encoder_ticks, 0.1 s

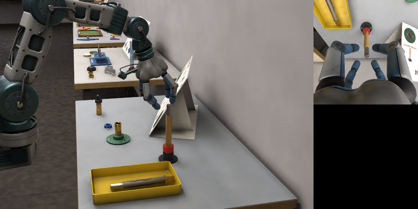R joints 69 -80 17 96 12 48 -32, 592 -116 238, 34 -7 -94, 80 55 25, 56, tips 0 -37 158, 38 0 158, 0 37 158, -38 0 157. Torso joints 547. Base. Camera 107 -1155 642, 38 86 -35, 91 -40 1
2830,1141,2240,3136,2184,2593,1683,56,0,-37,158,38,0,158,0,37,158,-38,0,157,547,0,0,2048

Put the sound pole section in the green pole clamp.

2817,1164,2276,3123,2171,2582,1687,56,0,-37,157,37,0,158,0,37,158,-38,0,157,547,0,0,2048
